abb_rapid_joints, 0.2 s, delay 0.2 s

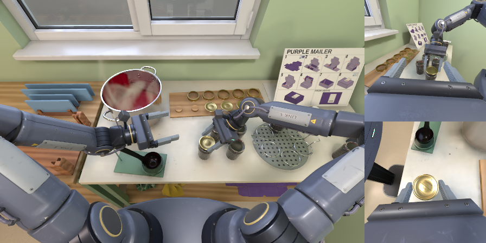R joints 49 54 60 112 142 -50 -72, 394 -105 126, -14 59 -80, 97 23 0, 66. L joints 30 30 22 135 90 51 11, 387 42 254, 36 -92 -15, -93 -36 0, 96. Torso joints 572. Base. Head 0 54. Camera 45 0 755, 58 0 -81, 0 -100 0
T_ROB_R: MoveAbsJ [48.5,53.9,60.0,112.0,142.0,-50.1,-72.3], vmax, fine, tool0;
T_ROB_R: g_MoveTo 65.8;
T_ROB_L: MoveAbsJ [30.2,29.6,21.5,135.0,90.5,50.7,10.7], vmax, fine, tool0;
T_ROB_L: g_MoveTo 95.9;
Set_torso [571.9];
Set_base [0.0,0.0,0.0];
Set_head [0.0,54.5];

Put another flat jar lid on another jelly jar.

T_ROB_R: MoveAbsJ [48.4,55.1,58.7,112.0,140.8,-49.0,-72.5], vmax, fine, tool0;
T_ROB_R: g_MoveTo 62.6;
Set_head [0.1,54.4];
